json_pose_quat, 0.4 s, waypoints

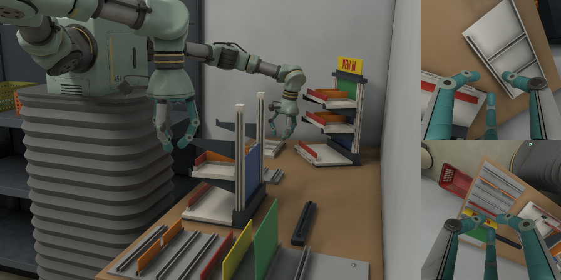R 405 -317 1030, 3 -2 -100, -1 100 -2, 21, tips 0 -19 147, 16 10 146, -16 9 146. L 449 610 834, -15 0 -99, -99 8 15, 46, tips 0 31 147, 27 -15 146, -27 -15 147. Base. Camera 784 -1091 1260, -34 90 -25, 93 36 0
{"right": {"position": [0.405, -0.317, 1.030], "rotation": [0.012, -0.005, 1.000, -0.011], "gripper": 0.021, "thumb": [0.000, -0.019, 0.147], "index": [0.016, 0.010, 0.146], "middle": [-0.016, 0.009, 0.146]}, "left": {"position": [0.449, 0.610, 0.834], "rotation": [0.056, 0.677, -0.732, -0.052], "gripper": 0.046, "thumb": [0.000, 0.031, 0.147], "index": [0.027, -0.015, 0.146], "middle": [-0.027, -0.015, 0.147]}, "base": [0.000, 0.000, 0.000]}

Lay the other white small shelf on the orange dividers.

{"right": {"gripper": 0.022, "middle": [-0.015, 0.009, 0.146]}, "left": {"position": [0.449, 0.619, 0.832], "rotation": [0.056, 0.705, -0.704, -0.058], "middle": [-0.027, -0.016, 0.146]}}
